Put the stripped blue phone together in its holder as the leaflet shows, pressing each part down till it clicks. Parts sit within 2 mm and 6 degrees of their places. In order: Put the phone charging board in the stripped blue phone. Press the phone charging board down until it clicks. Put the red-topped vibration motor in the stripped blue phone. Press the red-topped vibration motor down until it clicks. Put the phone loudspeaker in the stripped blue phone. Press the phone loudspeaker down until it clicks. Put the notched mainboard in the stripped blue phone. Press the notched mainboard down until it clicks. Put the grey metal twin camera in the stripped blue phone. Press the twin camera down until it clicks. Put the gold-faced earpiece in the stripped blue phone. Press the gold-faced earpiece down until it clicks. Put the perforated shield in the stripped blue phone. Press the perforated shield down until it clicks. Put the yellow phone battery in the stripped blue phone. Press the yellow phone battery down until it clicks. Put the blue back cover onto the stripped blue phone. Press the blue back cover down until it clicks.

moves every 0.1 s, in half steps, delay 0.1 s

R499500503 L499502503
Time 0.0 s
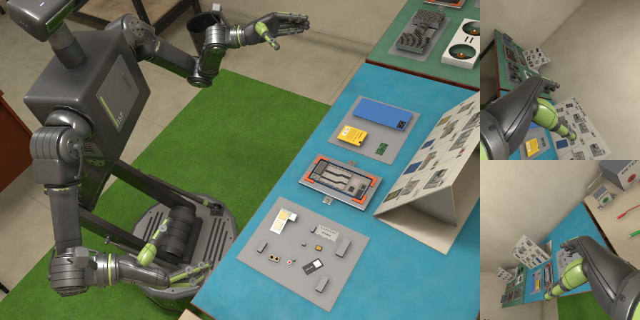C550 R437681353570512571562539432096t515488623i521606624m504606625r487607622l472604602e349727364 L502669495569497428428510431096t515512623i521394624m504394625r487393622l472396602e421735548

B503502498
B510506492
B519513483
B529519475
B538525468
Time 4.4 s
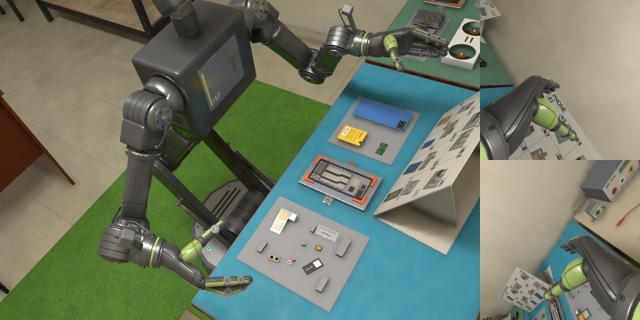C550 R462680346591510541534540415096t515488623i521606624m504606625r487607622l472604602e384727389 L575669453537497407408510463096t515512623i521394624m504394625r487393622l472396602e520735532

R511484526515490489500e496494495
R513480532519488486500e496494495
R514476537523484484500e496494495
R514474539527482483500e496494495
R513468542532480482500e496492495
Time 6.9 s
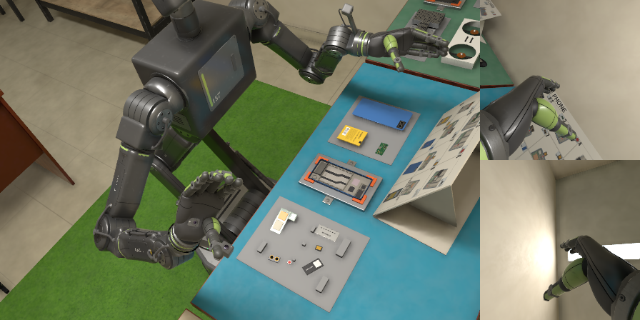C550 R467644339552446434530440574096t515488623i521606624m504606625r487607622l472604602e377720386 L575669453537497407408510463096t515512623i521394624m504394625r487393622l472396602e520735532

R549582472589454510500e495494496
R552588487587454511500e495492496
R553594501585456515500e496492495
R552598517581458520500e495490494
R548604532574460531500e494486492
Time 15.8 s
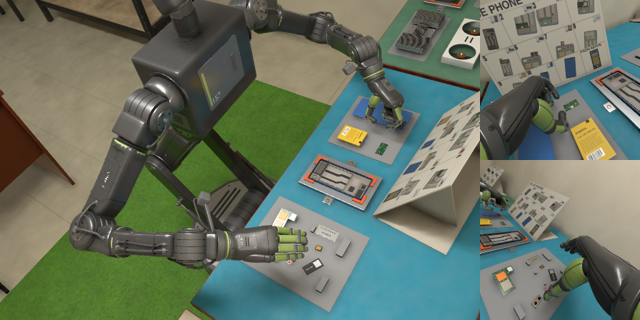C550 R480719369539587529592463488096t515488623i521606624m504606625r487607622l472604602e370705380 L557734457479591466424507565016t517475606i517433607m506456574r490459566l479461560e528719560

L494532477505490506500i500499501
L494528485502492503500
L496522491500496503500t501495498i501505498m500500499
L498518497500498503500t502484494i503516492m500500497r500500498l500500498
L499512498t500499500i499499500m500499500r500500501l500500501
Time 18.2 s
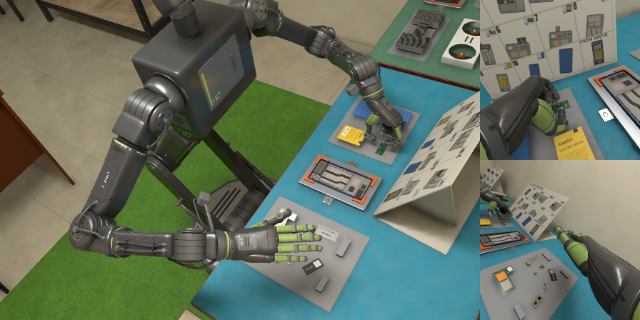C550 R480719369539587529592463488029t562600576i527640601m504648607r483638605l462618591e370705380 L556743451476591467419500559013t517473606i517433607m506456574r490459566l479461560e527725552

Rt491478512i490441527m499422513r502443515l503472515
Rt481464510i493426519m501401477r506409488l511432506
Rt469456499i499434504m503424457r506421456l515424476
Rt473464494i501463497m502469459r506458452l512449458
Rt482479494i501485497l507485466
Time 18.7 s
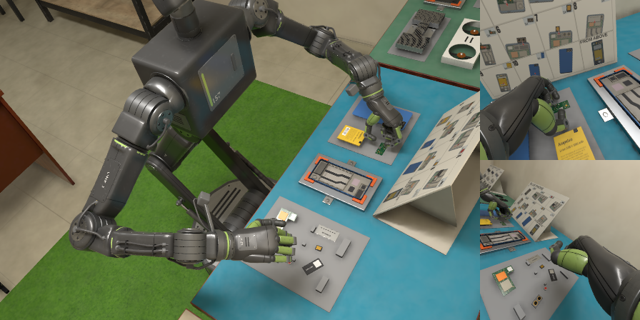C550 R480719369539587529592463488000t541568588i516565628m505549595r488549598l470555597e370705380 L556743451476591467419500559013t517473606i517433607m506456574r490459566l479461560e527725551

Rt491491496i500495499m500498493l503499487
Ri500498499m500500495r500500494l501500494
Rt498498498i500498499 L501506502
Ri500499500 L504512502
L506518501
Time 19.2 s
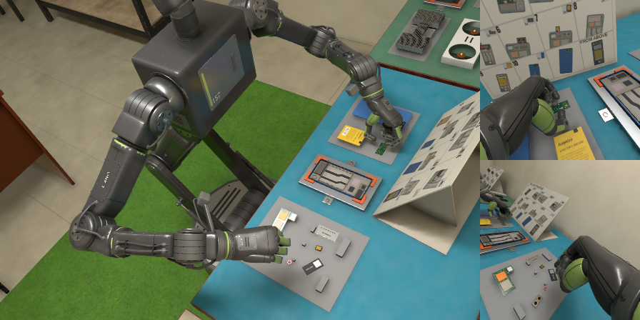C550 R480719369539587529592463488000t522546581i517549625m506544575r490540567l478539561e370705380 L556744451476591467419500559013t517473606i517433607m506456574r490459566l479461560e527725551

Rt499499500 L506522501502500499500
L506522501
L503520500
L501516502
L500512503
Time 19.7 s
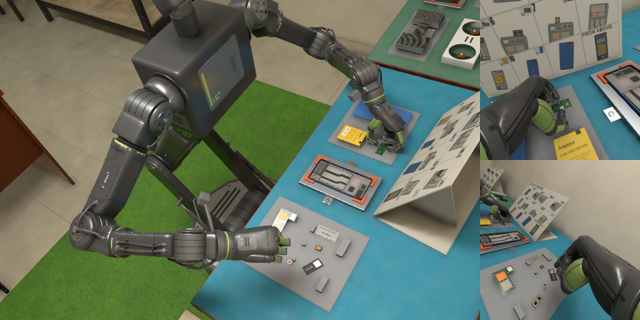C550 R480719369539587529592463488000t521544581i517548625m506544574r490540566l478538560e370705380 L557749451476592468419500559013t517473606i517433607m506456574r490459566l479461560e526726551

hold
Lt500500501
Li500500501
hold
Lt500498501i500502501
Lt500495500i500505500
hold
Li501505500
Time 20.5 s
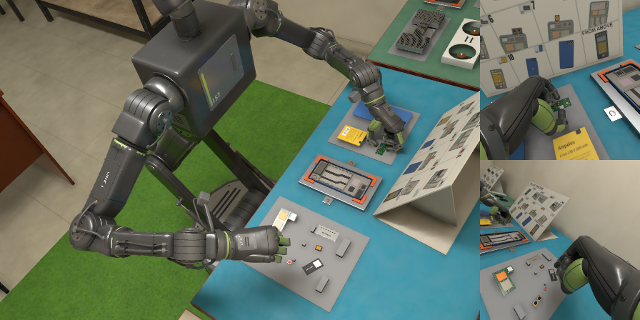C550 R480719369539587529592462488000t521544581i517548625m506544574r490540566l478538560e370705380 L558749451476591467419500558011t517471607i517435608m506456574r490459566l479461560e526726551

Li501505500
Lt500501499i500502499
Lt500499499i500504498m500500497r500500497l500500498
L497506502500500500500l501500497
Lt500496499m500500497
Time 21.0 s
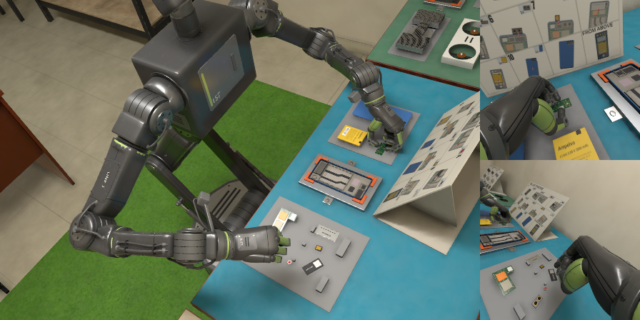C550 R480719369539587529592463488000t521544581i517548625m506544574r490540566l478538560e370706380 L558749450476592467419500558008t518470606i518438608m506456574r490459566l479461559e526726551

Li501504499m500500497r500500497l501499497
Li501505498m500500497
Lm500500497r500500497l500500498
R504504512 L498504501m500500497r500500497l500500498
R510508525500502500500 L498502501
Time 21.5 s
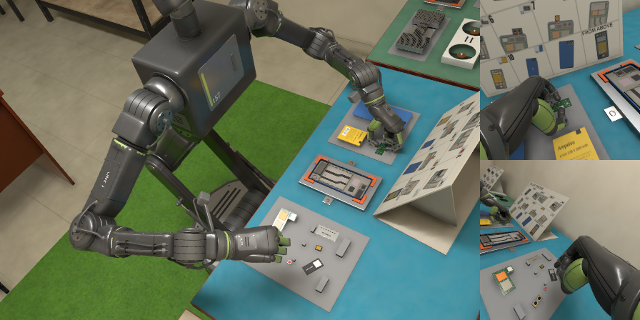C550 R480719369539587529592463488000t521544581i517548625m506544574r490540566l478538560e370705380 L558749451477592467419500558007t518469606i518438608m506456568r490460561l479460555e525726552

R519514543500504500500 L498494501m500500497r499499498l500499498
R528524563500504500500 L498484501
R535532576500504500500 L497474502t500499499i500503499m500500499
R537540579500504500500e523538508 L491466501m500500501r500499501l500500501
R534546574500504500500e530556521 L474466494m500500502
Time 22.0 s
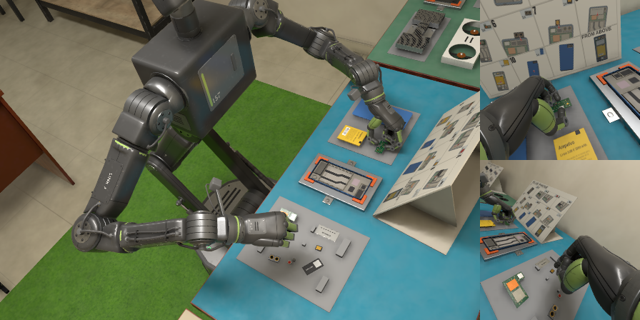C550 R486724382540587528592463485000t521544581i517548625m506544574r490540566l478538560e372708380 L557746451476592467419500558007t518469607i518438608m506456565r490459558l478459553e526725551

R530548569500504500500 L449470487m500500502
R524540554500504500500 L422476480m500500502r500500501l501500501
R516530536 L401482475
R507516520499502498500 L391492472
R501508509 L390500471
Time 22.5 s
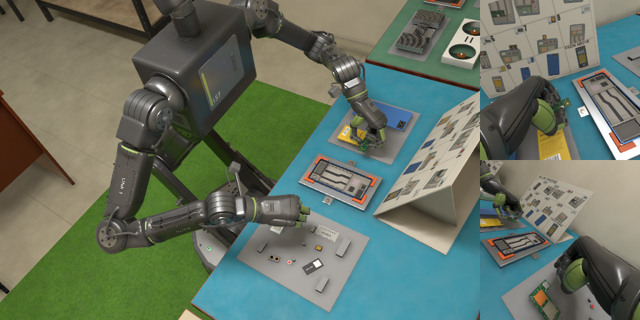C550 R494734398541587527591463482000t521544581i517548625m506544574r490540566l478538560e379721386 L541738446477592467419500558007t518469607i518438608m506456568r490458560l479459554e526728546

L394510473t500498499
L404516476i501504498
L423516482t500499499i501503499
L447514489
L472510495
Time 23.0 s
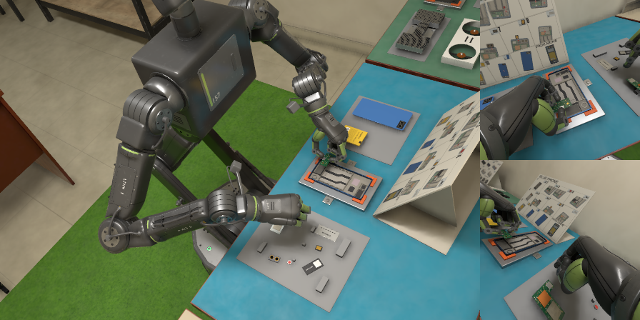C550 R494735399541587527591462482000t521544581i517548625m506544574r490540566l478538560e379723388 L515741439477592468419500558007t518469607i518438608m506456568r490458560l479459555e517737535

hold
hold
L501502502
hold
L500502500
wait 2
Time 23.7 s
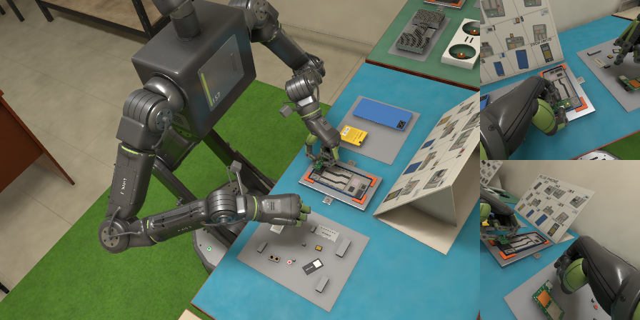C550 R494735399541587527591462482000t521544581i517548625m506544574r490540566l478538560e379723388 L512742438476592468419500558007t518469606i518438608m506456568r490458560l479459555e515738534

L501508502
L503512500
L503516500
L501518502e503498508
L501516502e505498506
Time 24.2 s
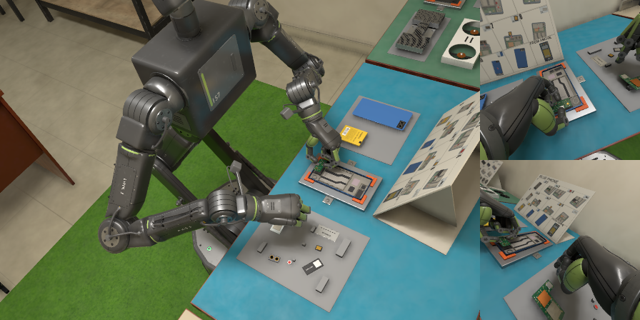C550 R494735399541587527591462482000t521544581i517548625m506544574r490540566l478538560e379723387 L512744438476592468419500559007t518469606i518438608m506456568r490458560l479459555e515738534

L501510502
hold
hold
L500502503500498500500
L501502504498496501500
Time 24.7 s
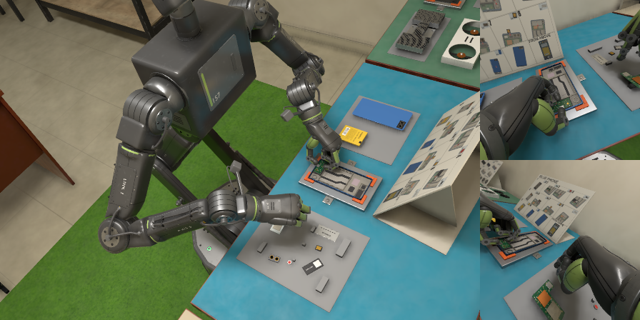C550 R494735399541587527591462482000t521544581i517548625m506544574r490540566l478538560e379723387 L512745438476592468419500558007t518469606i518438609m506456568r490458560l479459555e515738536

hold
hold
hold
Li500502499
Lt500500499i500501500
Lt500502500i500498500
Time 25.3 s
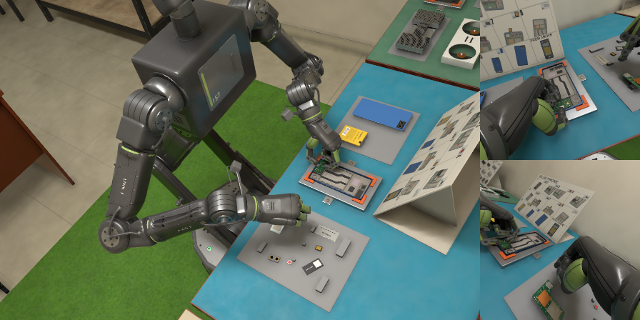C550 R494735399541587527591462482000t521544581i517548625m506544574r490540566l478538560e379723387 L512745438476591467418500557007t518469606i518438608m506456568r490458560l479459555e514738536

Lt500504501i500496500
Lt500503501i500495500
Li499497499m500500503r500500502l500500502
hold
Lt499500500
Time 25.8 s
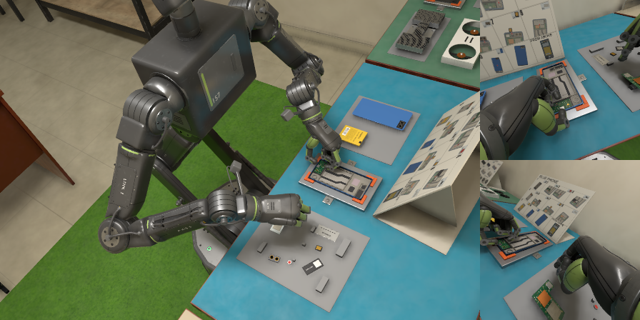C550 R494735399541587527591462482000t521544581i517548625m506544574r490540566l478538560e379723387 L512745438476591467418500557013t518472607i518433608m506456568r490458561l479459555e514738536

Lr500501501l500501501
hold
L500500500
L501496502
R501500509500502500500 L502488503499500498500m500500501r500500501
R506500523500506500500 L505478506m500500502r500500502l501500501
R512500543500510500500 L513468515498506494500i500501500m500500503l500500502
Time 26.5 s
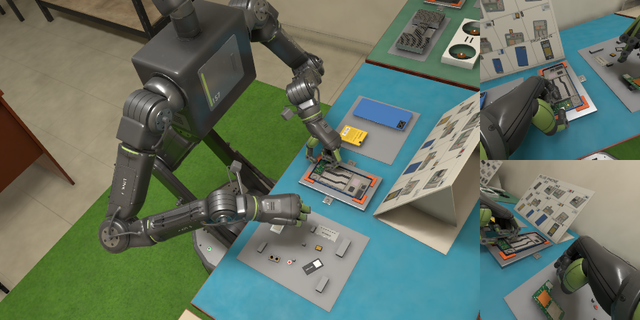C550 R495735399542587527591462481000t521544581i517548625m506544574r490540566l478538560e379723388 L512744438477591467418500557013t517472607i517433608m506456571r490459563l478460557e515738535

R518500566500516500500 L528458529496512491500r500500502
R524504581498522501500 L548454547491516487500
R527510589498526501500 L564454562488522484500l501500501
R527516592500526500500 L571456572486528481500r500500501
R525522586500524500500 L574462575485530479500
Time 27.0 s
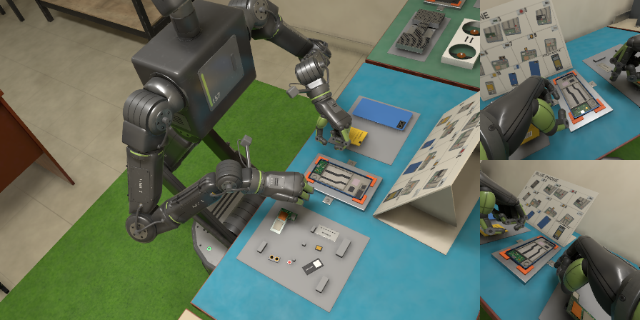C550 R500735416545587520587463467000t521544581i517548625m506544574r490540566l478538560e390740406 L522733447482592464426511566012t517472607i517434608m506456574r490459565l478461559e523730548

R520520569498520501500 L575472574483528480500
R513518545498514501500 L573480571482528481500
R505512524499508498500 L561486557484524484500
R500508507 L542490538487516489500
R500506500500500500500 L525496521493508493500
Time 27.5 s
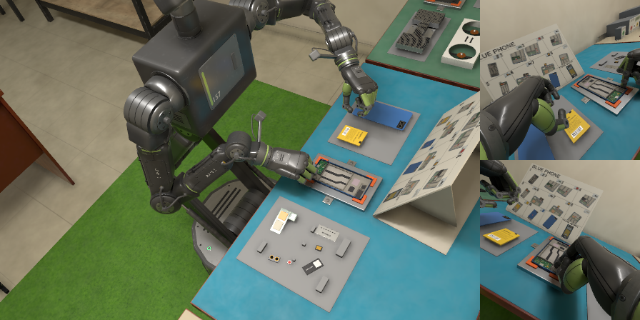C550 R505739433548587512580463453000t521544581i517548625m506544574r490540566l478538560e397748430 L542725466488588455449534579012t517472607i517434608m506456574r490459566l479461560e524700582

hold
R500502497 L502502499
hold
hold
hold
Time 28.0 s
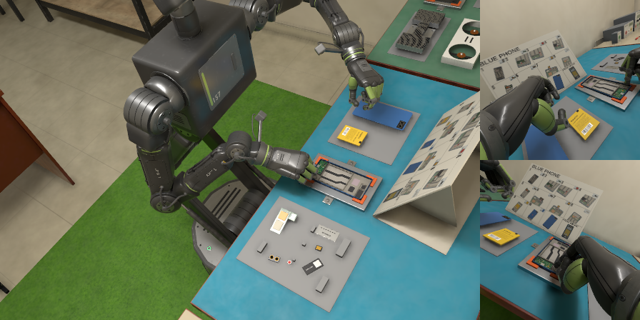C550 R505739433548587512580463453000t521544581i517548625m506544574r490540566l478538560e397748430 L545724469488587452453538580012t517472607i517434608m506456574r490459566l479461560e524692585

hold
R496504495 L498502497
hold
R498504497
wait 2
R505504506e515502497
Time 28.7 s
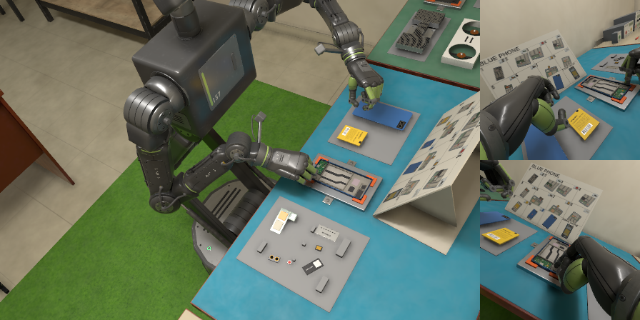C550 R505740432548587512580463453000t521544581i517548625m506544574r490540566l478538560e397748430 L545724469488587452453538580012t517472607i517434608m506456574r490459566l479461560e524693585

R513504515e523504494
R520506525e531504492
R524506530e535502490
R519510523e527502490
R512514516e516500491
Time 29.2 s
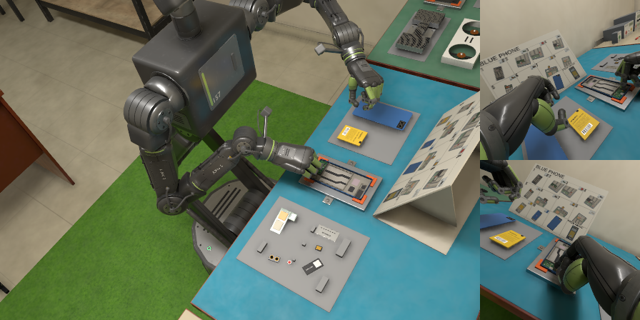C550 R509740438548587512580462453000t521544581i517548625m506544574r490540566l478538560e402749428 L545724469489587452453538580012t517472607i517434608m506456574r490459566l479461560e524693585

R503518508e504500495 L496502498
R500520503e496498498
R497522500
R496528501
R497534500
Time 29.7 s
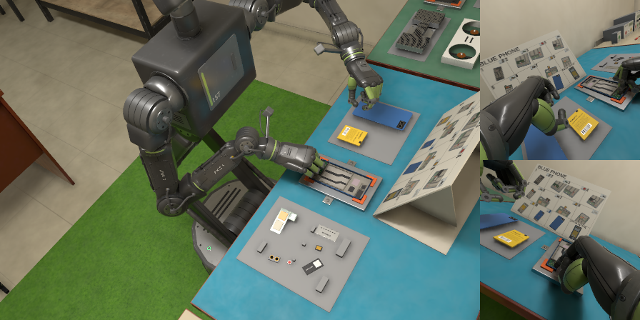C550 R510743440549586512580461453000t521544581i517549625m506544574r490540566l478538560e402748427 L545724469489587452453538580012t517472607i517434608m506456574r490459566l479461560e524693585

R497536500i500498499
R499536498
hold
R503526498i500497499
R502518496i500496499
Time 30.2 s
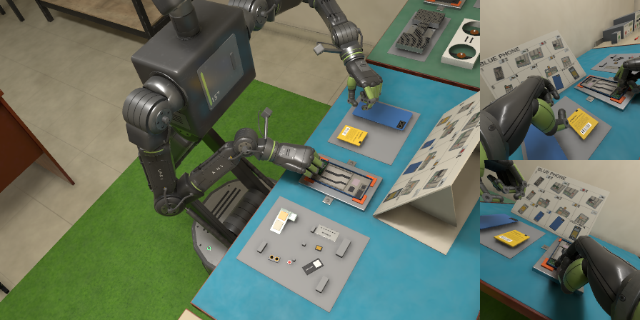C550 R510743440550586511579460454000t521544581i517551625m506544574r490540566l478538560e400748427 L544724469489587452453538580012t517472607i517434608m506456574r490459566l479461560e524693585

R501504494i500495499 L502502496
R497490490
R488482477i501495498
R477480468i500499500
R474484467i500501501
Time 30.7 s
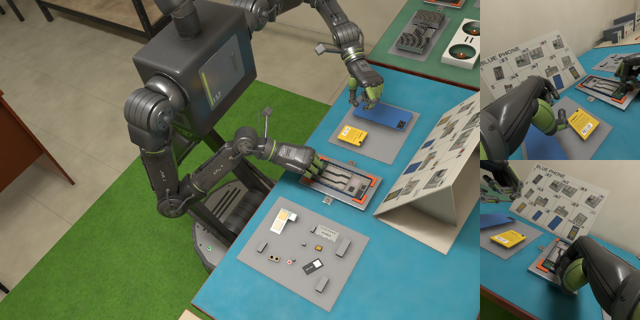C550 R509740437548587512580463453000t521544581i518545624m506544574r490540566l478538560e402748426 L545724469488587452453538580012t517472607i517434608m506456574r490459566l479461560e524693585

R479490474
R489496485
R496502495
hold
hold
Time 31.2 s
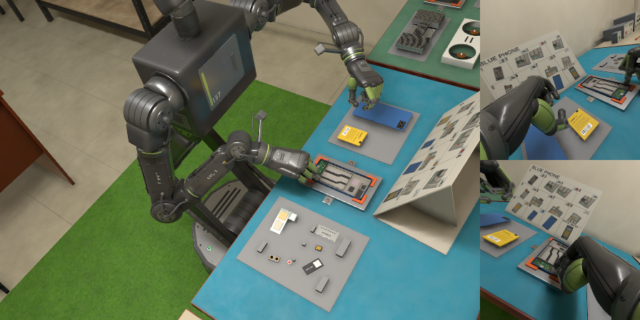C550 R505738432547587512580463453000t521544581i518546624m506544574r490540566l478538560e399747421 L545724469488587452453538580012t517472607i517434608m506456574r490459566l479461560e524693585

R493492483500498500500
R487482465500492500500
R480470441500486500500
R470464421502480499500
R464460405502476499500
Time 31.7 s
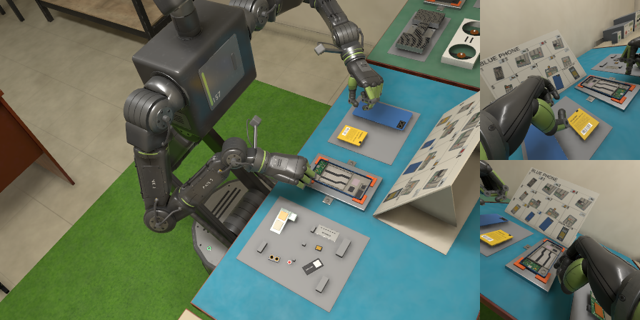C550 R502733423546587515583463460000t521544581i518546624m506544574r490540566l478538560e397744412 L545724469488587452453538580012t517472607i517434608m506456574r490459566l479461560e524693585

R462464399500476500500
R462472399501476502500
R465478410503476500500
R473486431502482499500
R481494452502488499500
